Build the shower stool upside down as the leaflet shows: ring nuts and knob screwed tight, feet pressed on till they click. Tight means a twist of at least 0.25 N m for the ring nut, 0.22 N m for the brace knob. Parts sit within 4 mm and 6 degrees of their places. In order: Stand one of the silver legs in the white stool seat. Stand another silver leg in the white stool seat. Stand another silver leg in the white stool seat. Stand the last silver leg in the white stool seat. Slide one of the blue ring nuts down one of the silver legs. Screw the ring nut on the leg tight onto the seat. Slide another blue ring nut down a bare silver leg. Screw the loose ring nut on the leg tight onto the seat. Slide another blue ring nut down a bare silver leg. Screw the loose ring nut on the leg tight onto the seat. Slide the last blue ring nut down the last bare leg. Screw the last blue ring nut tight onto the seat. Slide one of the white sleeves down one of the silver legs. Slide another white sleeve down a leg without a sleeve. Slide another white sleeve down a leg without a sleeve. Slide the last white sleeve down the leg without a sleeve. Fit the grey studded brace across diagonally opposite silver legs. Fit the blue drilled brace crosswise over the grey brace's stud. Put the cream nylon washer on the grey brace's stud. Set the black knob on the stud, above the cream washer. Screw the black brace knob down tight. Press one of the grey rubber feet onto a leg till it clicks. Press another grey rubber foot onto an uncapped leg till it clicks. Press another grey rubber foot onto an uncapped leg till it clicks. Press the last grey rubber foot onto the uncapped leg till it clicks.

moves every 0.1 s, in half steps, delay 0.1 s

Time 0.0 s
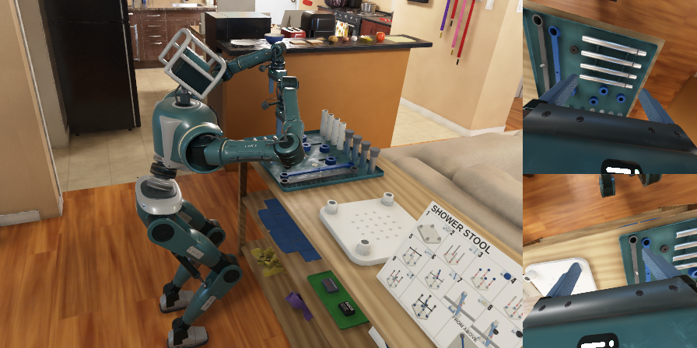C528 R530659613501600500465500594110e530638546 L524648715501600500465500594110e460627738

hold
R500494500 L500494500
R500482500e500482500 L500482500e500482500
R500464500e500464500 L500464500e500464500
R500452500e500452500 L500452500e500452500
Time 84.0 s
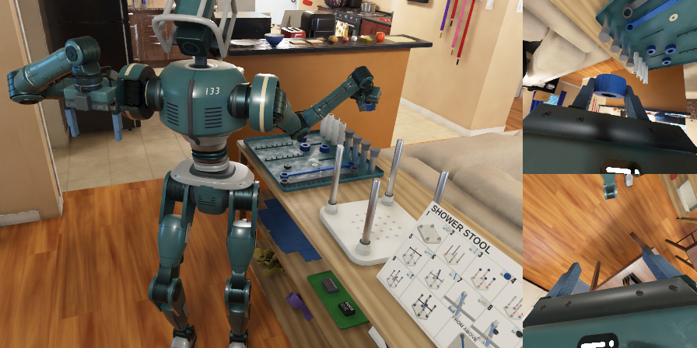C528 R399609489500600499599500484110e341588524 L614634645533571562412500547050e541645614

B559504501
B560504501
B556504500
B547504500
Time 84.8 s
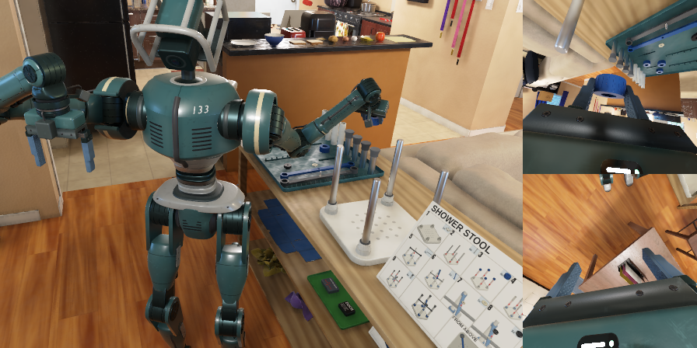C528 R396609451500600500599500484110e338588485 L610633607533571563412500547050e538645575

hold
hold
hold
hold
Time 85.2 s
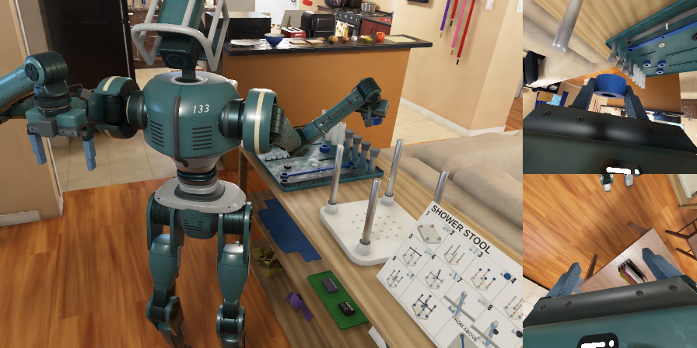C528 R396609452500600499599500484110e338588486 L611633608533571563412500547050e538645576

hold
L504502498500512500500
L507504492500522500500
L519512475500532500500
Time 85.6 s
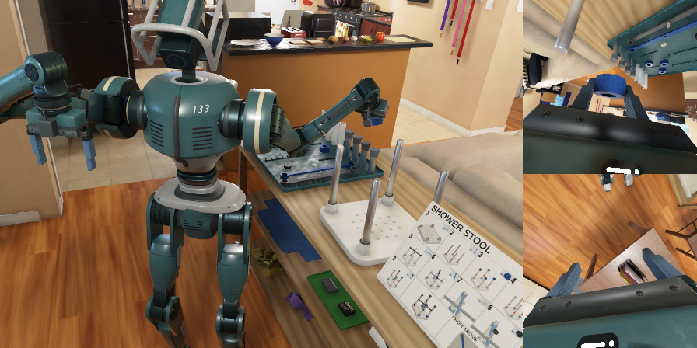C528 R396609452500600499599500484110e338588486 L611633608536571561414500551050e537645576

L530516458500536500500
L540516446500538500500
L543510440500538500500
L546506436500538500500
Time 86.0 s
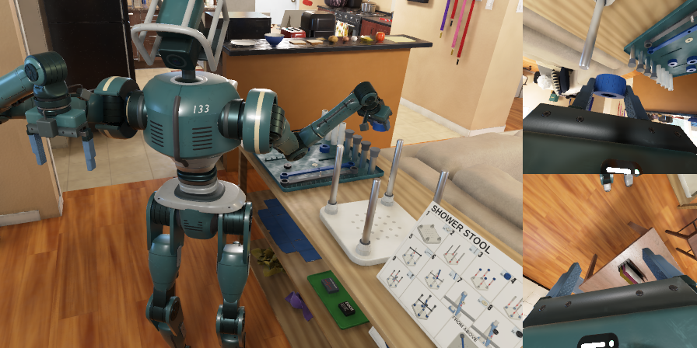C528 R396609452500600499599500484110e338588486 L618636599550571550430499571050e535648575

L545504434498536501500
L548502431498538501500
L548500431499538498500
L546502432499538498500
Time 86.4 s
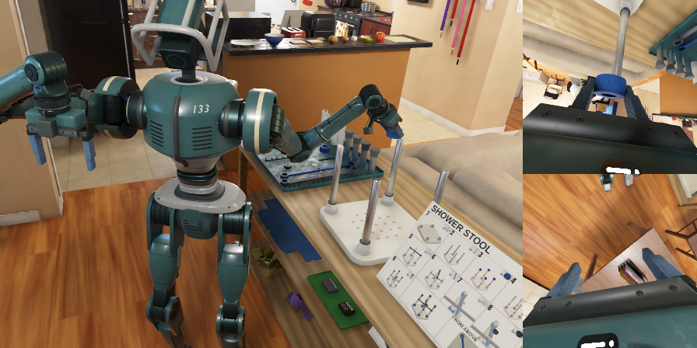C528 R396609452500600499599500484110e338588486 L627637585561571535451499587050e539649572

L547502429500538500500
L546504432500538500500
L545504430500538500500
L545506430500538500500
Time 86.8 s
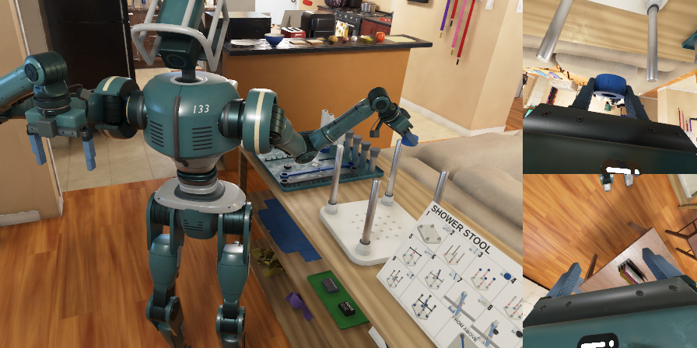C528 R396609452500600499599500484110e338588486 L637637571569571517476500597050e543648570

L545506430500538500500
L543510431500538500500
L541510432500536500500
L541512432498536501500
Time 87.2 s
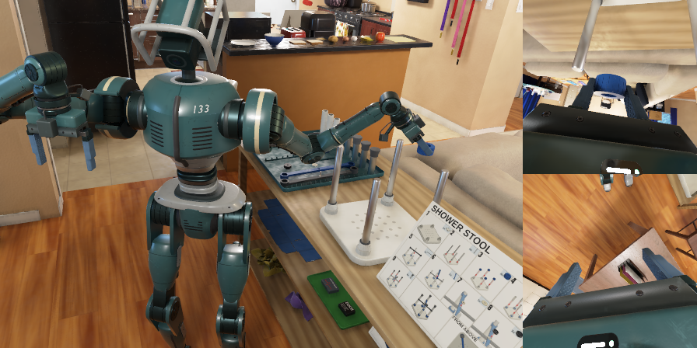C528 R396609452500600499599500484110e338588486 L647639555570571496507499600050e551647567

L541512432497538499500
L541514432499538498500
L537514436500534500500
L524508459500522500500
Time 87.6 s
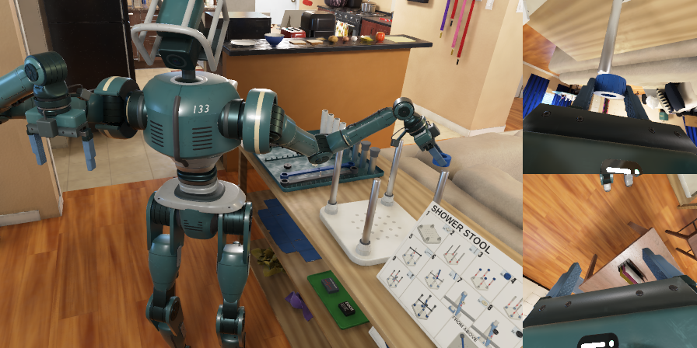C528 R396609452500600499599500484110e338588486 L655642542567571479530500595050e556645564

L509502487
hold
hold
hold
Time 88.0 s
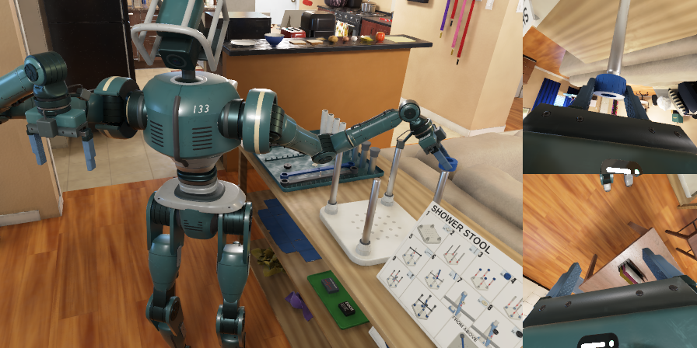C528 R396609452500600499599500484110e338588486 L657642539566571474536500593050e559644562

hold
hold
L499502503
hold
L500500500
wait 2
L500508500
